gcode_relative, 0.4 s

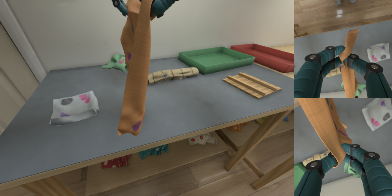R 547 -71 269, 0 0 -100, 33 94 0, 0, tips 0 -4 146, 12 5 148, -12 4 148. L 364 -78 278, 1 -1 -100, 21 98 -1, 0, tips 0 4 143, 12 -4 146, -12 -4 146. Base. Head -15 38. Camera 192 -22 275, 76 -21 -62, -26 -97 0

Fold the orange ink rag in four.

T2 G91 G1 X-7.6 Y0.1 Z0.0
T2 M100 (thumb) 0.0 10.4 6.1
T2 M100 (index) 0.0 -8.4 4.6
T2 M100 (middle) 0.0 -8.2 4.9
